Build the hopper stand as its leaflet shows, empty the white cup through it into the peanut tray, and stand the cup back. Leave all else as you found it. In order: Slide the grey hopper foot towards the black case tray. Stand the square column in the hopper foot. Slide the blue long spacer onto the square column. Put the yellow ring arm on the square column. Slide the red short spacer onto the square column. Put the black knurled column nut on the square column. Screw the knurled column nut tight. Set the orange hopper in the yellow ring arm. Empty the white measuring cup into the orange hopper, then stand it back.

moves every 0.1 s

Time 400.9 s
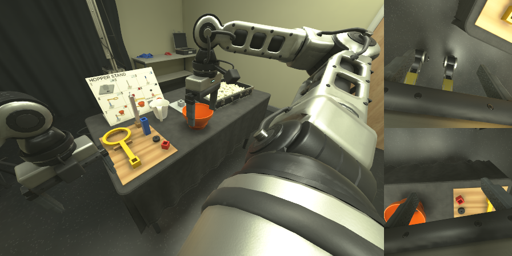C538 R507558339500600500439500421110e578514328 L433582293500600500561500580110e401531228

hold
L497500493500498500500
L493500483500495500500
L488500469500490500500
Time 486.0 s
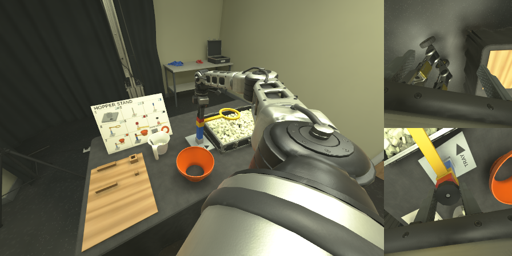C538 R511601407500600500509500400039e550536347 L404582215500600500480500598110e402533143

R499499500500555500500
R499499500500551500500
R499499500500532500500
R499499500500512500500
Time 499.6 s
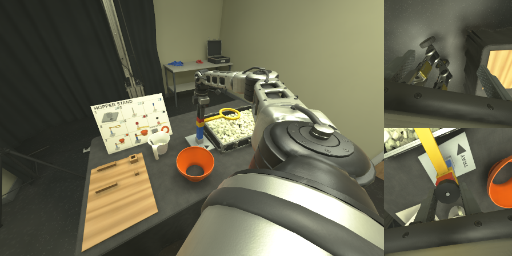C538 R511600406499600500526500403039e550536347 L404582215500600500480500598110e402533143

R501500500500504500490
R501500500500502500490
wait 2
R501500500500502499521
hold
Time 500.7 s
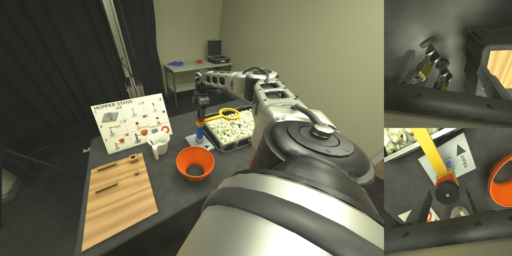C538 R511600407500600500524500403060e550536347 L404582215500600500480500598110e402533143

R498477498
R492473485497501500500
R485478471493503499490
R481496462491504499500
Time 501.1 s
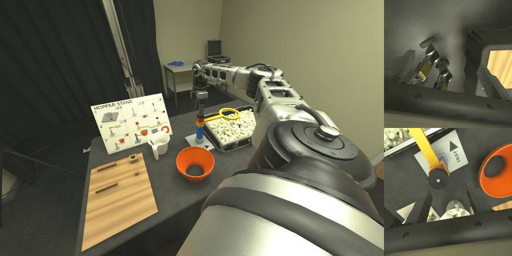C538 R507591400500600496522496403060e552533346 L404582215500600500480500598110e402533143

R479517459490504499480
R484535462489504498500
R488544467489504498500
R493547473490504498500
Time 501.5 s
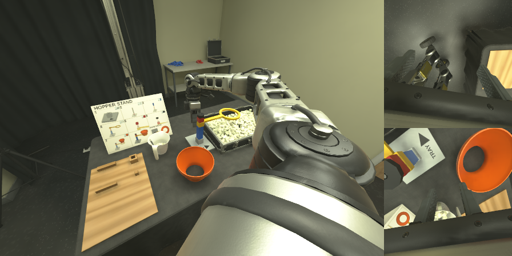C538 R500603385502598481516481403040e551537346 L404582215500600500480500598110e402533143

R497544477491503498500
R500535483493502499500
R501524489495502499500e494506501
R501512494e496501501
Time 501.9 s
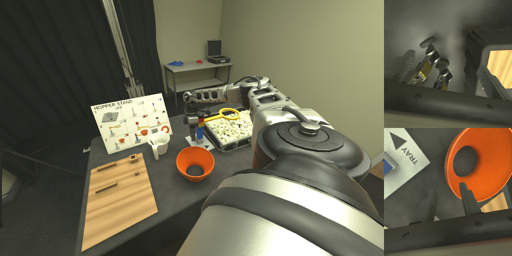C538 R500618377504595470511470405040e547541347 L404582215500600500480500598110e402533143

hold
R500500500
hold
R500502500
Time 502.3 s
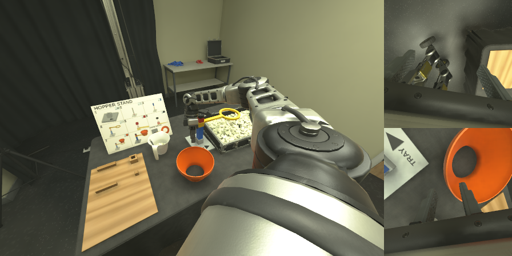C538 R500619376504595470511469405040e547541347 L404582215500600500480500598110e402533143

R500510498
R500519495
R501526493
R501529493
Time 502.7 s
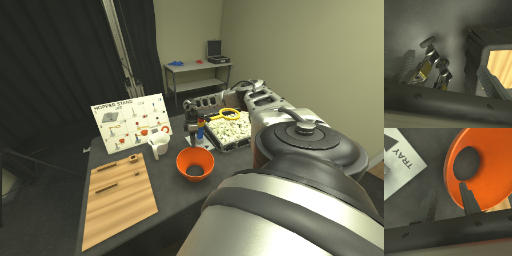C538 R500628374504595470511469405040e546543347 L404582215500600500480500598110e402533143

R501527493
R500523494
R500518495
R501514496
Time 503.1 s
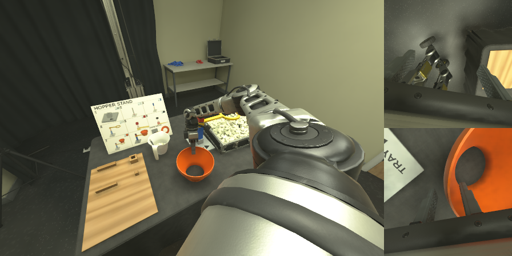C538 R500637372504595470511469405040e544547347 L404582215500600500480500598110e402533143

hold
R500502500
hold
R500500500500500500460
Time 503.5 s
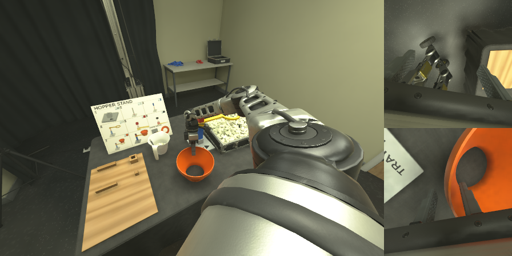C538 R500638371504595470511469405038e544548347 L404582215500600500480500598110e402533143

hold
hold
hold
R500497501
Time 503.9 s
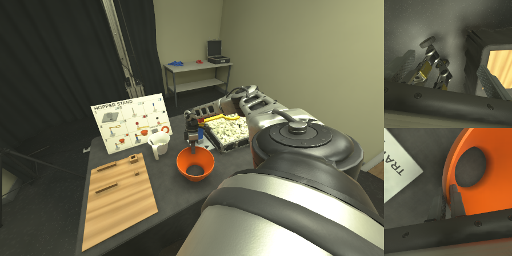C538 R500638371504595469511469405010e544548347 L404582215500600500480500598110e402533143

R500489501
R500484500
R500483499
R499487499
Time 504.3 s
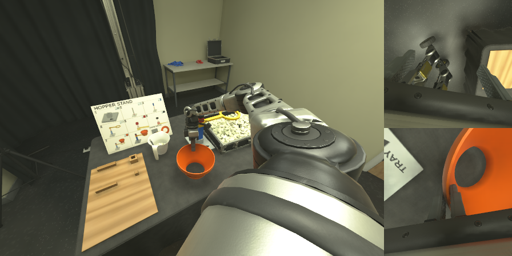C538 R500632372504595470511470405010e546546347 L404582215500600500480500598110e402533143

R500493500499500500500
R500498500
hold
hold
R504489503499493500500
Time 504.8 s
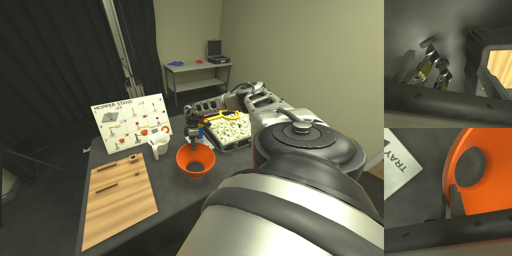C538 R500631371504595470511470405010e547545347 L404582215500600500480500598110e402533143

R510477508499484500500
R517465514500473500500
R522458519500464500500
R526455523500460500500
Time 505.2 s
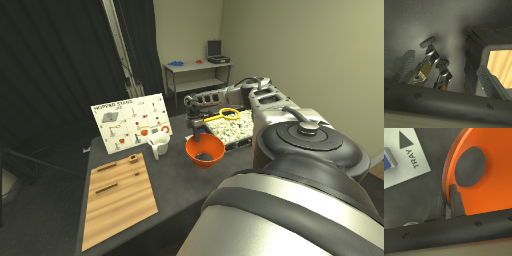C538 R507618377514595473545470416010e549541347 L404582215500600500480500598110e402533143

R528455526500459500500
R529456528500458500500
R530458531500458499500
R531462534500458499500
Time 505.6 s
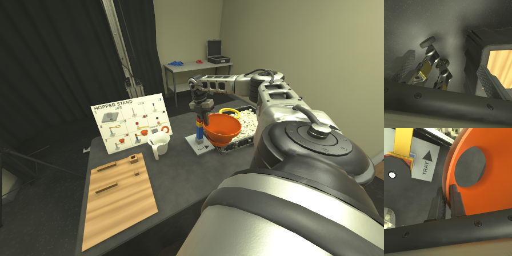C538 R519599389527595487586470458010e554536345 L404582215500600500480500598110e402533143

R532466537500458500500
R533472540500458500500
R535478542501459499500
R535488543501460499500
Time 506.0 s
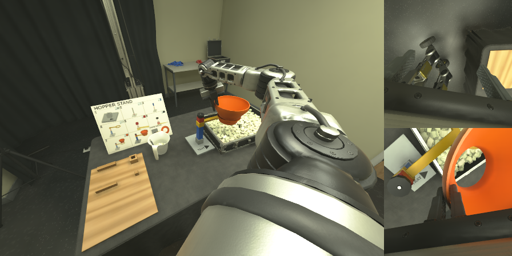C538 R533587406529595505594470516010e559534344 L404582215500600500480500598110e402533143

R534497541501462500500
R527503532501469499500
R519505522501479499500
R509504512501489499500
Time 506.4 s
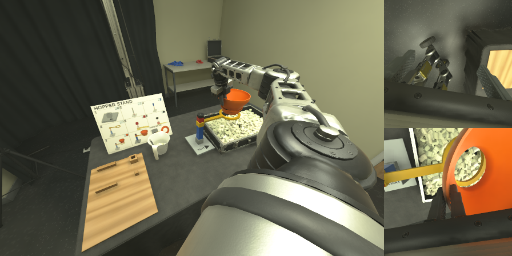C538 R545587419524595518578470555010e560534343 L404582215500600500480500598110e402533143

hold
hold
hold
R500503501500500502500
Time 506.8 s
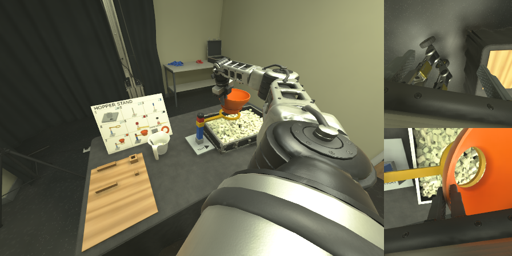C538 R545587420524595519576469558010e560534343 L404582215500600500480500598110e402533143

R500506501499500503500
R501507501
R500507500
R499507500
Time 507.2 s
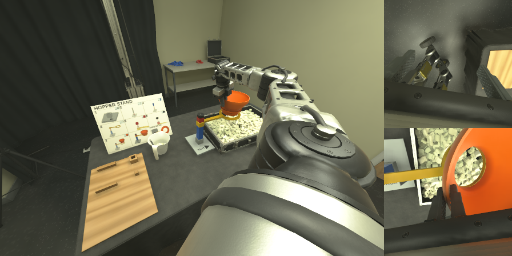C538 R545591420521596518577472558010e560535343 L404582215500600500480500598110e402533143

R500509500
R500514500
R500518499
R499517499501500500500
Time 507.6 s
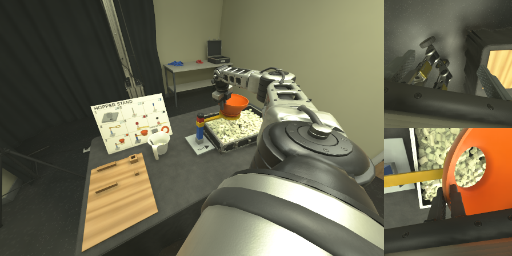C538 R545596420521596518577472558010e559536343 L404582215500600500480500598110e402533143

R499513500
R500507500
hold
hold
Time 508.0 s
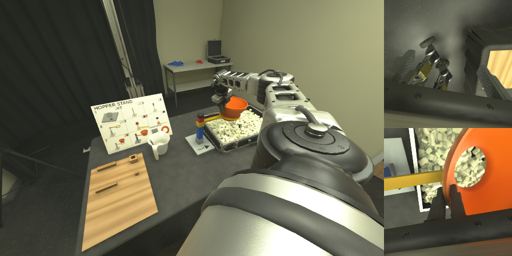C538 R545600420521596519577472558010e559537343 L404582215500600500480500598110e402533143

R500500500500500500531
hold
hold
hold
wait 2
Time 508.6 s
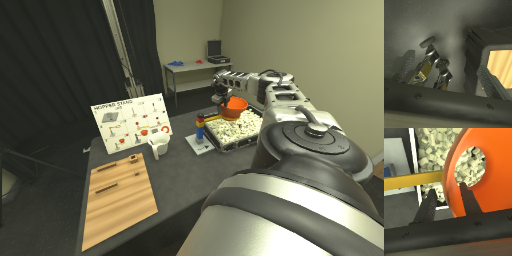C538 R545600420521596519577472558041e559537343 L404582215500600500480500598110e402533143

R498487498
R494473496500499501500
R488464493501496505500
R481464489501491511500
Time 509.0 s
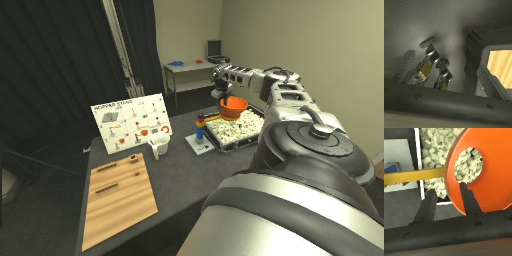C538 R542591419518596520576474560041e562535342 L404582215500600500480500598110e402533143

R469468485503484522500
R458473481505478532503
R451477477506477539500
R447479475505479542500
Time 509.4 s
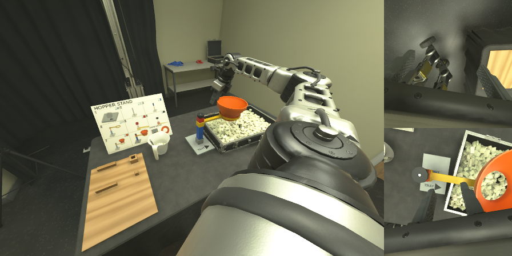C538 R526578411471592525562498579044e576534334 L404582215500600500480500598110e402533143

R444482473504484544500e523507480 Le499500500
R442484471502491546505e519510481
R441488469499500546500e516512483
R441493469495509542500e512514486
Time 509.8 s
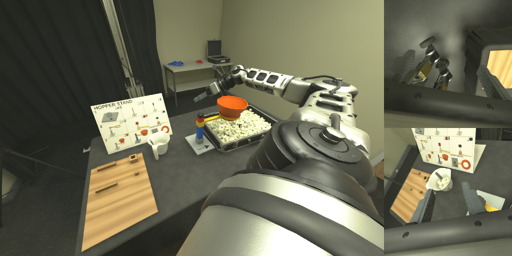C538 R502571398418554521541529587049e584538326 L404582215500600500480500598110e402533143

R443503471491518534500
R447512473488524524504
R453520476485526512500
R458525478484527503500
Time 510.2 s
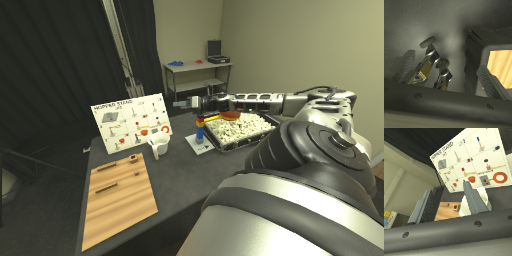C538 R479575387413527542550557566053e584540326 L404582215500600500480500598110e402533143

R462530479485526496500
R466535479485523489500
R469537480485522483500
R470541479485521476500
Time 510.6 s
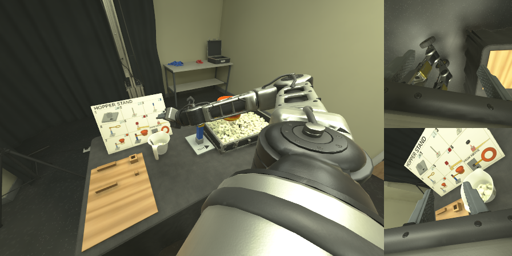C538 R464588378437548561575559531053e566537340 L404582215500600500480500598110e402533143

R470545478484520470500e411495533
R472548477484517465500e401495522
R474545478486513464500e403503507
R481540478488509470500
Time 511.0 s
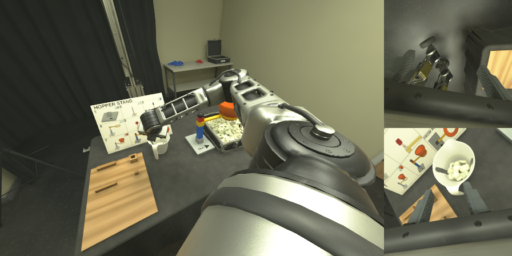C538 R452608369484581556598519500053e527537349 L404581215500600500480500598110e402533143

R487527484492506480500
R494514492496503490500
hold
hold
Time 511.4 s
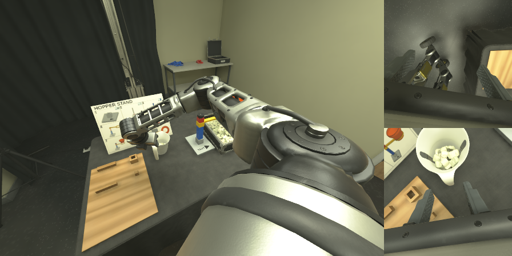C538 R448616364503586550600500494053e512541347 L404582215500600500480500598110e402533143

R500500501500500500500
hold
hold
R500510503
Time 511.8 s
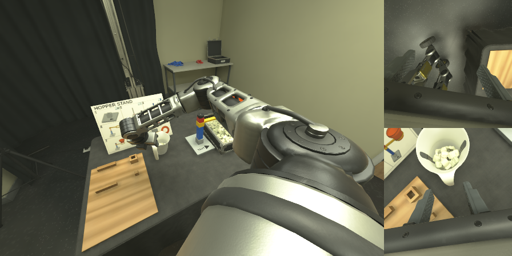C538 R448616365503586550600500494053e512541347 L404582215500600500480500598110e402533143

R500521506
R500530508500501500500
R499532510
R500532510
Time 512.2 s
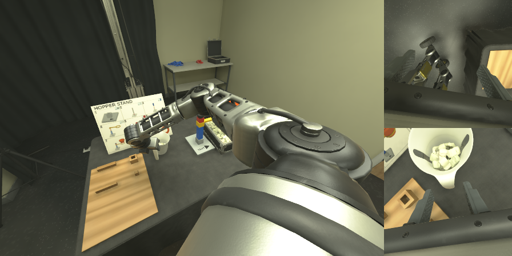C538 R448627368504586550600500492053e510547346 L404582215500600500480500598110e402533143

R501530509
R501527508
R500524507
R500519506e494508496
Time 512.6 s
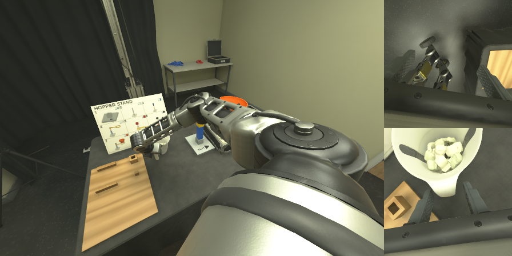C538 R448639372504586550600500493053e507553343 L404582215500600500480500598110e402533143

R500514505e495505497
R500508502
hold
hold
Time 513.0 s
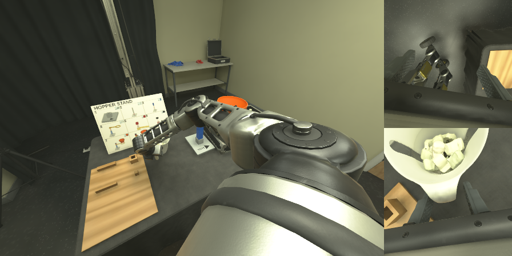C538 R448643373504586550600500493053e506555342 L404582215500600500480500598110e402533143

R500499500500500500460
R500499501500500500460
R500500501500500500462
R500500500
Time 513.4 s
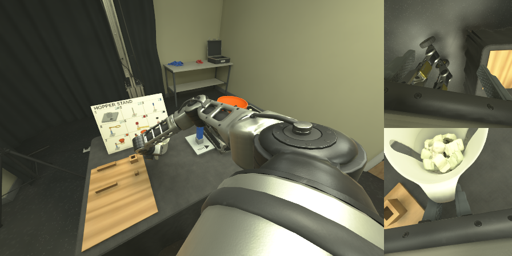C538 R448643373504586550600500493021e506554342 L404582215500600500480500598110e402533143

R500499499
R500492500
R500485501
R500483500
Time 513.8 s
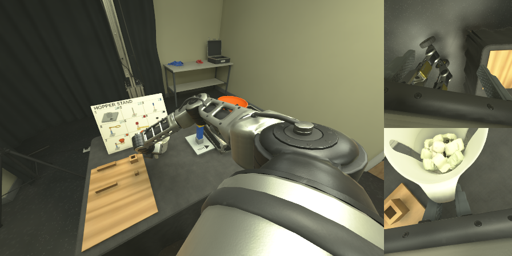C538 R448639373504586550600500493021e507553343 L404582215500600500480500598110e402533143

R500486499
R500491500
hold
hold
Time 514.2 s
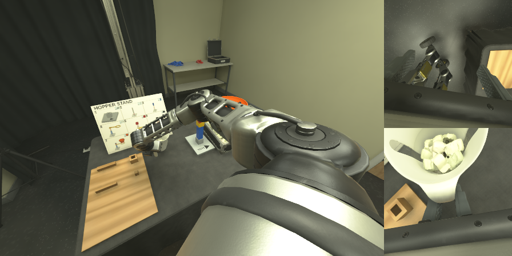C538 R448636373504587550600500493021e508551344 L404582215500600500480500598110e402533143

hold
R505489507
R512478514
R519470521
